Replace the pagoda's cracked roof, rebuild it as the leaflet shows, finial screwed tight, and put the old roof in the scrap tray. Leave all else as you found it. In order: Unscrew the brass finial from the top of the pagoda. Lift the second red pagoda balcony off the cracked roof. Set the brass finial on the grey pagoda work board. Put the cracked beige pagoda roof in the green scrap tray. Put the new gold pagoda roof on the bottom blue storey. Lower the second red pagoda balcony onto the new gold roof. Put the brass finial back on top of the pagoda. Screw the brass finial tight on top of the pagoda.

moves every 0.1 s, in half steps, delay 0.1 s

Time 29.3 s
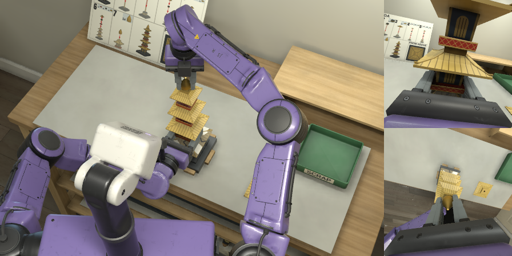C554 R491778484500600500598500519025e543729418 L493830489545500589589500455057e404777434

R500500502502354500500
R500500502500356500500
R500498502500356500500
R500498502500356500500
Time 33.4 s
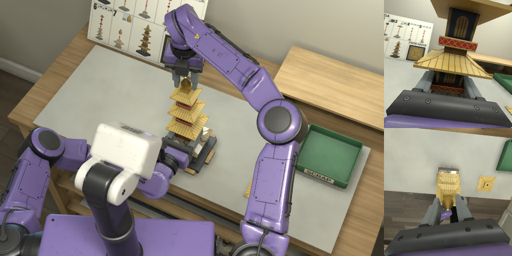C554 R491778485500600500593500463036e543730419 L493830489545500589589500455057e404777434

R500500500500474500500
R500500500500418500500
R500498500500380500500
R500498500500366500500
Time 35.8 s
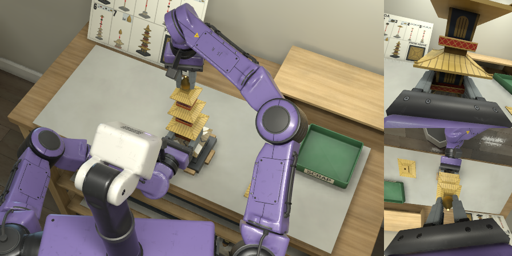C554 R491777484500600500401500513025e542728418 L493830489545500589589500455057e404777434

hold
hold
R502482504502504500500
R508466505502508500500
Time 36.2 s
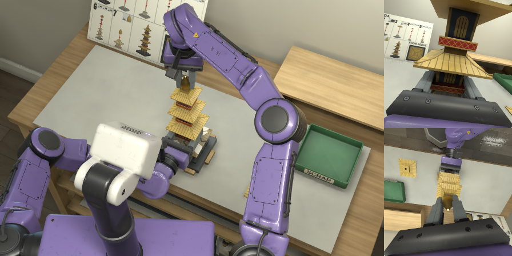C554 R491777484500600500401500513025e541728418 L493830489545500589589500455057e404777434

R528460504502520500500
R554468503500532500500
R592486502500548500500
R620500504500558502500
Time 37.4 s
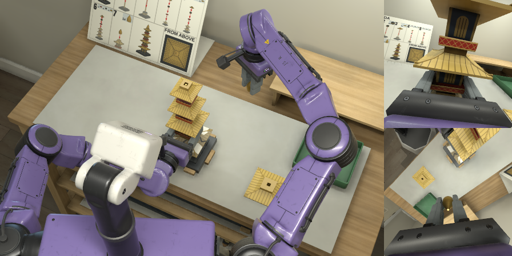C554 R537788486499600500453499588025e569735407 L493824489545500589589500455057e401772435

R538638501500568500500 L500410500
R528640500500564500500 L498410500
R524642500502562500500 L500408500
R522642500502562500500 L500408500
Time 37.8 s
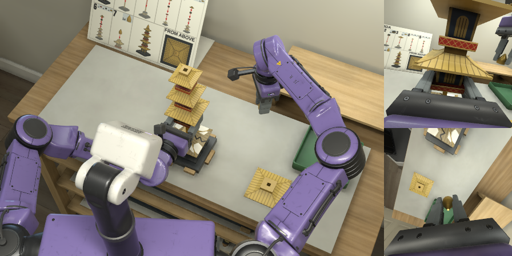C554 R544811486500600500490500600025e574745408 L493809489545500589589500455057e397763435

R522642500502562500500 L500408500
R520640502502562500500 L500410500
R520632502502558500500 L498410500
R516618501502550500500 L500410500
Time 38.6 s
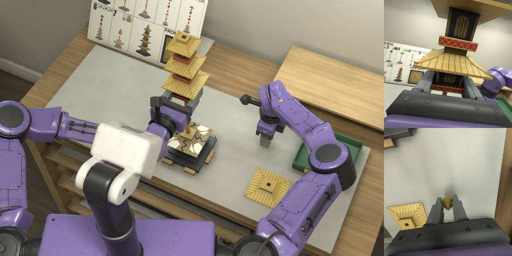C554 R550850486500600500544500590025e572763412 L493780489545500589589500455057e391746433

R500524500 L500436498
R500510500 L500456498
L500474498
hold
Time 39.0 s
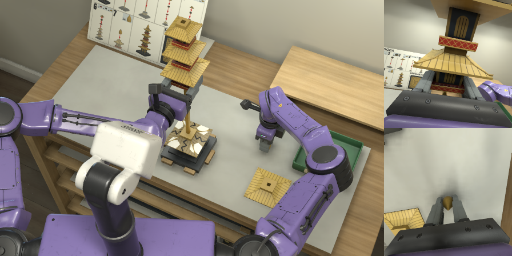C554 R550854486500600501545500589025e572765412 L493770489545500589589500455057e389742431

hold
hold
R498500500500500500537
hold
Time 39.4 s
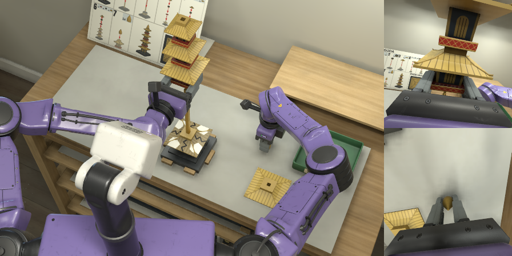C554 R550854486500600501545500589027e572765412 L493769489545500589589500455057e389742431

hold
R500500498
R500498498 L498498500
R500486498 L494498501
R500470500502500502500 L488498505
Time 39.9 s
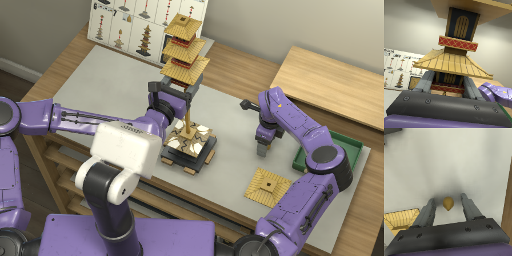C554 R550855486500600501545500589062e572765412 L493769489545500589589500455057e389742431

R496442502505500510500 L477498510
R490422501510500521500 L465498515
R476412498515500531500 L450498522
R461416491519500538500 L438498527
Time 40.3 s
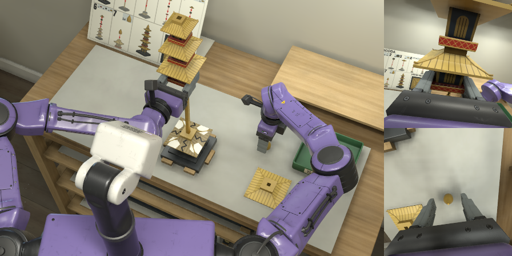C554 R549845486493600504545499589062e577761407 L489769491545500589589500455057e384743430

R439430485521500542500 L431498532
R421440479520500544500 L427498534
R408446476520500546500 L427498534
R404448476522500546500 L427500534
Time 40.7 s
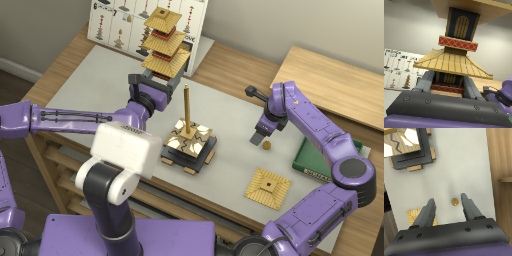C554 R539834484470594516546499589062e585761398 L478769497545500589589500455057e374745427

R402448474522500546500 L429500534
R402450472522500546500 L431498532
R402450472520500546500 L437498529
R402452476520500544500 L446498524
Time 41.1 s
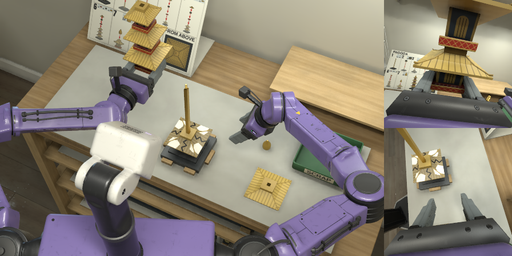C554 R523825480448581528546499589062e590763391 L466769502545500589589500455057e365747423

R401466486521500542500 L460500519
R404484496519500540500 L473498512
R421504505513500531500 L487498507
R443512509510500521500
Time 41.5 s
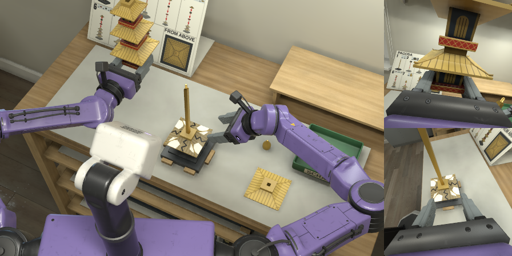C554 R507820478431563536546499589062e590768391 L460769506545500589589500455057e362748421

R469512509
hold
R496502500
hold
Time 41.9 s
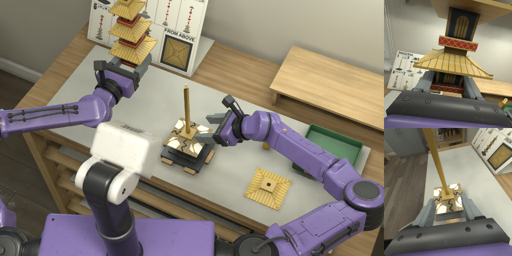C554 R502821480427557538546499589062e589770392 L460769506545500589589500455057e362748421

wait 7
L500498498
hold
hold
R492506501 L498498498
R483514507500498500500
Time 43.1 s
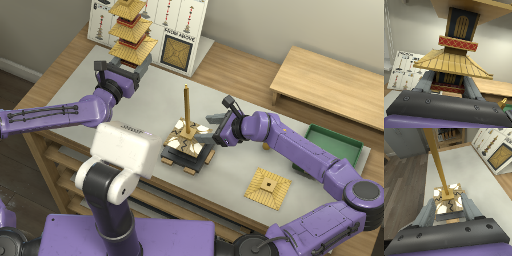C554 R502822480427557538546499589062e589770392 L460769506545500589589500455057e362748421

R467526511
R456534518498498502500
R450538522
R450538522
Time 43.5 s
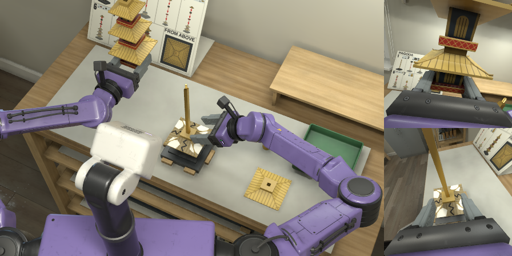C554 R496826482427557537545500589062e584772398 L459769506545500589589500455057e362748421

R458532519
R469524513
R481512508
hold
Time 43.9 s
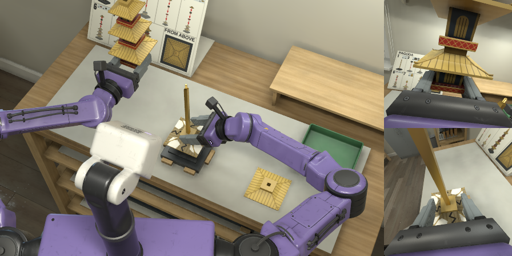C554 R489831485426557536545501589062e580775403 L459769506545500589589500455057e362748421

hold
hold
R500500498
R500500498500500500460
R500500498500500500460
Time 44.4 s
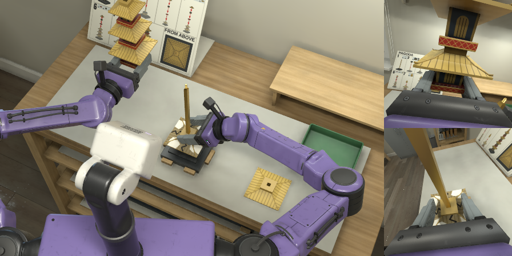C554 R489832486427557537545500589062e580775403 L460769506545500589589500455057e362748421

R500500500500500500460
R500500500500500500490
R500500500500500500490
R500500500500500500490
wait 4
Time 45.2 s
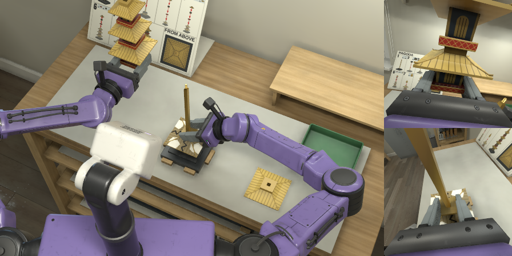C554 R489832486427557537545501589038e580775403 L459769506545500589589500455057e362748421

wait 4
R500486500
R500468500
R500438500
R500412500 L500498498
R500392500
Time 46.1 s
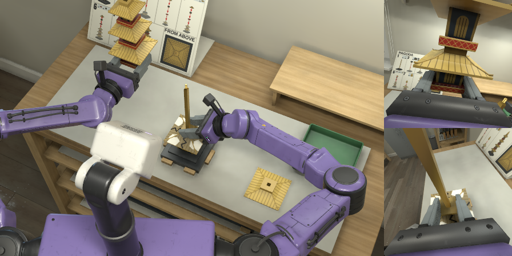C554 R489824486426557537545501589038e581771403 L460769506545500589589500455057e362748421

R500384500
R500382500
R500384500
R500384500
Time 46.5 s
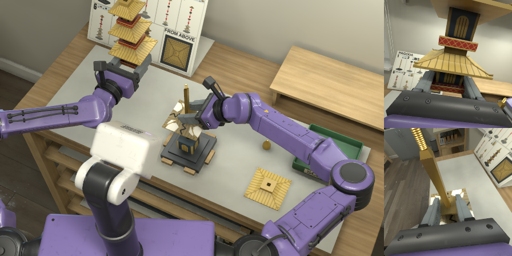C554 R489805486427557537545501589038e583763401 L460769506545500589589500455057e362748421

R500382500
R500382500
R500382500
R500382500
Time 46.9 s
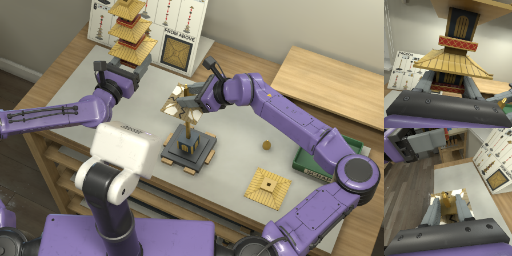C554 R489786485427557537545501589038e583756401 L460769506545500589589500455057e362748421

R502384500
R510390499
R522404498
R554434497
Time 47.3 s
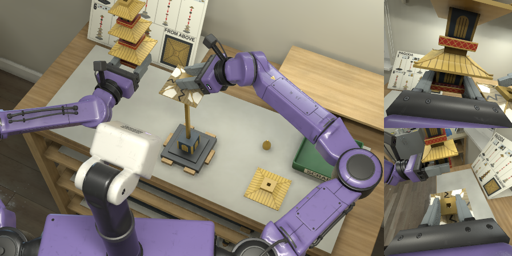C554 R490768485427557537545501589038e582749400 L459769506545500589589500455057e362748421

R587462493
R617486490
R634502487
R636520487
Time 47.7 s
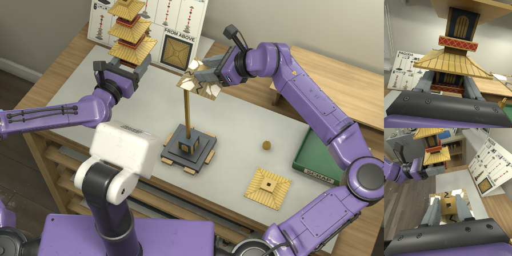C554 R507763484427557537545500589038e588751392 L460769506545500589589500455057e362748421

R631538489500502498500
R623560490
R615578490500504498500
R609590491500506500500
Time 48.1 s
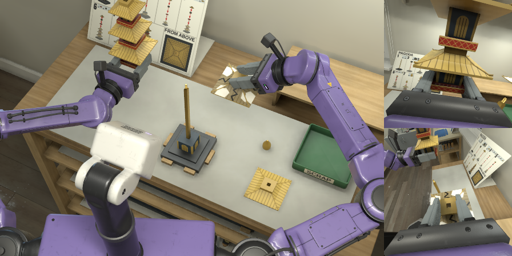C554 R528771482427557538546500589038e593755383 L459769506545500589589500455057e362748421

R605596491
R601598491500506500500
R599600490498506500500
R599598492498506500500
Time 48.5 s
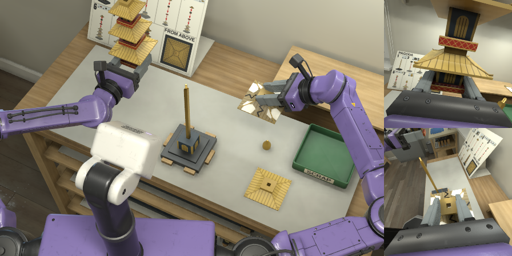C554 R545788481428557541549500587038e596760375 L460769506545500589589500455057e362748421

R601598493498506500500
R601598493500506498500
R601600493500506498500
R599598490500506498500
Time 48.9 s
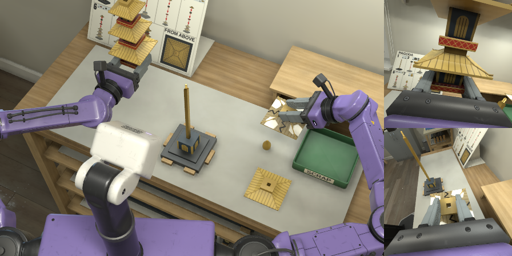C554 R562804479430557543552500585038e597763372 L460769506545500589589500455057e362748421

R599598492500508500500
R599598492
R599598492500506500500
R597596492500506500500
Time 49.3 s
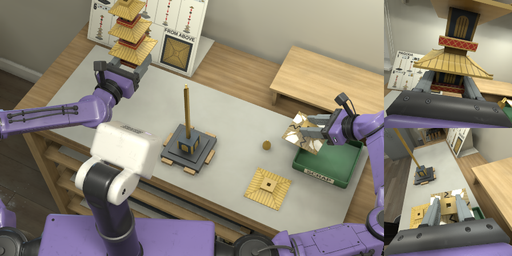C554 R578821478431557545555501584038e596766375 L460769506545500589589500455057e362748421

R591588492500506498500
R573570494500506498500
R551548494
R526526498
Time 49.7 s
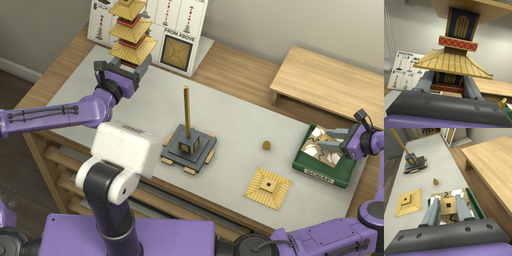C554 R592834476433557547557500582038e594771381 L460769506545500589589500455057e362748421

R510510499
hold
hold
hold
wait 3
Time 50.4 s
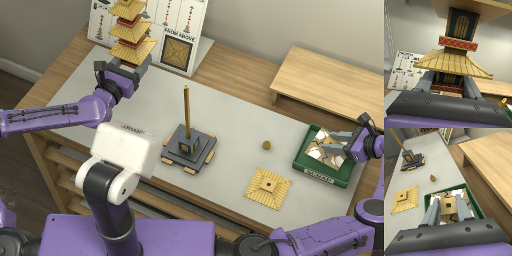C554 R593835476433558547558500582038e593772382 L460769506545500589589500455057e362748421

hold
R500506498
R500518496
R500536496
R500548498500502500500
R498552498
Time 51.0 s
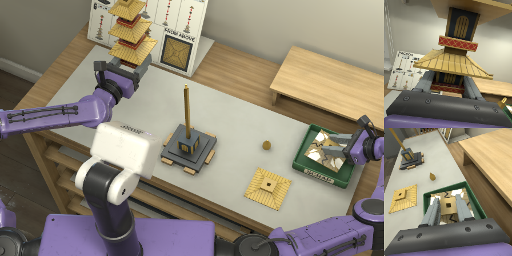C554 R593840476433557547558500582038e593774383 L460769506545500589589500455057e362748421

R500546500
R498536500
R500526498
R500516498
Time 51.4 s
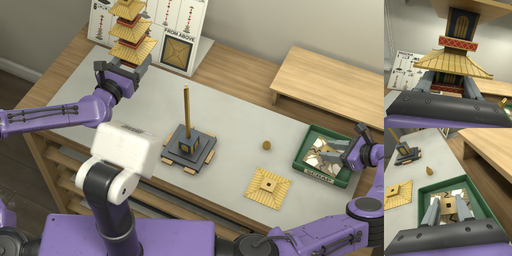C554 R593847476433558547558500581038e591777386 L460769506545500589589500455057e362748421

R500508498500500500524
hold
R500500500
hold
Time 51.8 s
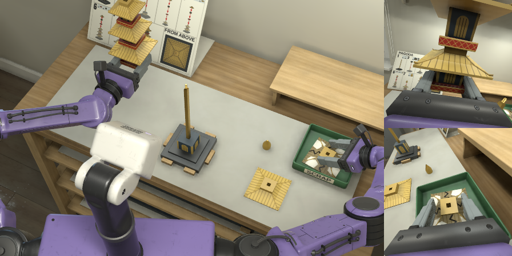C554 R593848476433557547558500581062e590778386 L460769506545500589589500455057e362748421

hold
hold
R500488498
R498474498
R492452495
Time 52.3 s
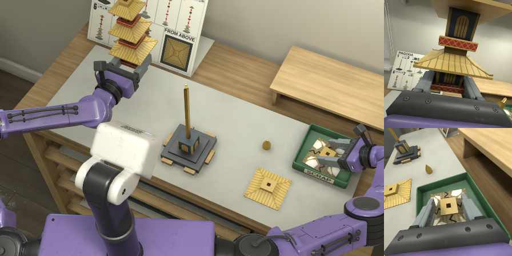C554 R593846476433558547558500581062e591777386 L460769506545500589589500455057e362748421

R481438488500498500500
R456442474502496500500
R429458458502492500500
R404476446500490502500
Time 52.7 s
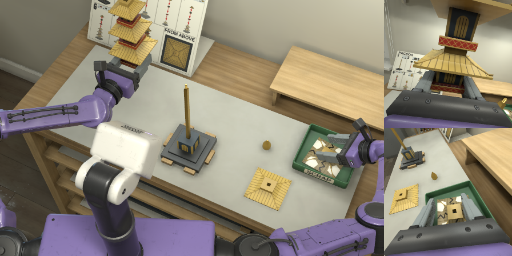C554 R587838473433558547557500582062e595771377 L460769506545500589589500455057e362748421

R389488436500488502500
R381494434500488502500
R379498432500488500500
R379498432500488500500
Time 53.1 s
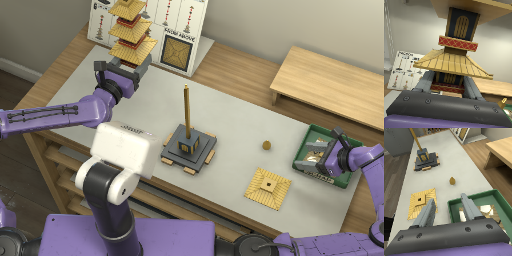C554 R568836463430557542552500586062e598767365 L460769506545500589589500455057e362748421

R383500432500488502500
R397502439500490502500
R418508451500492502500
R447516467500494500500
